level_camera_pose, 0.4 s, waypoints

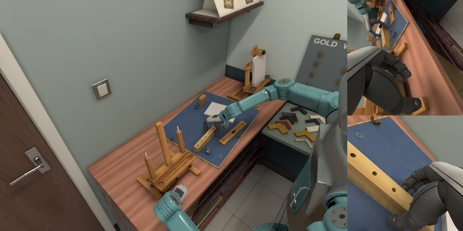R 180 860 874, 0 100 0, -78 0 62, 46, tips 15 16 124, 24 77 125, 6 77 125. L -37 815 425, -25 95 19, -53 3 -84, 43, tips 15 -18 124, 24 -76 126, 6 -76 126. Base. Camera 1696, -4 64 77, 100 6 0
R545715468500600500422500562046t500500500i500500500m500500500 L491704356475595519447503416043t500500500i500500500m500500500 B500500500

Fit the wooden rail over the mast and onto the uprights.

R545715468500600501421500562036t500505500i500495500m500495500 L491704356475595519447503416044t500501500m500499500
